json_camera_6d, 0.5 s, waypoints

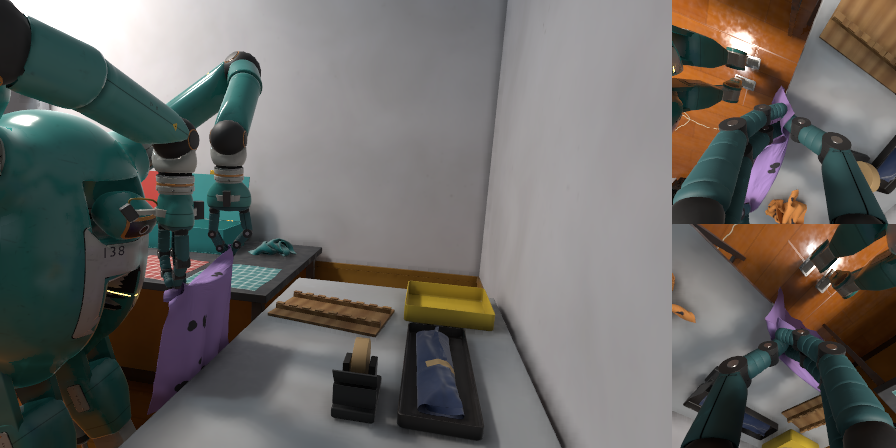R -272 93 737, -5 98 17, -58 -17 79, 0, tips 0 -3 145, 12 -1 144, -12 8 148. L -229 53 932, -5 97 25, 99 2 11, 0, tips 0 5 145, 12 -5 147, -12 -2 147. Base. Camera 420, 5 -99 -17
{"right": {"position": [-0.272, 0.093, 0.737], "rotation": [-0.809, 0.055, -0.585, -0.585, -0.168, 0.794], "gripper": 0.000, "thumb": [0.000, -0.003, 0.145], "index": [0.012, -0.001, 0.144], "middle": [-0.012, 0.008, 0.148]}, "left": {"position": [-0.229, 0.053, 0.932], "rotation": [-0.100, -0.251, 0.963, 0.994, 0.024, 0.109], "gripper": 0.000, "thumb": [0.000, 0.005, 0.145], "index": [0.012, -0.005, 0.147], "middle": [-0.012, -0.002, 0.147]}, "base": [0.000, 0.000, 0.000]}

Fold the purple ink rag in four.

{"right": {"position": [-0.216, 0.111, 0.732], "rotation": [-0.809, 0.058, -0.585, -0.585, -0.164, 0.794], "gripper": 0.000, "thumb": [0.000, 0.011, 0.137], "index": [0.012, -0.007, 0.141], "middle": [-0.012, -0.007, 0.141]}, "left": {"position": [-0.171, 0.071, 0.926], "rotation": [-0.099, -0.250, 0.963, 0.994, 0.022, 0.108], "gripper": 0.000, "thumb": [0.000, -0.009, 0.138], "index": [0.012, 0.008, 0.141], "middle": [-0.012, 0.010, 0.141]}, "base": [0.000, 0.000, 0.000]}
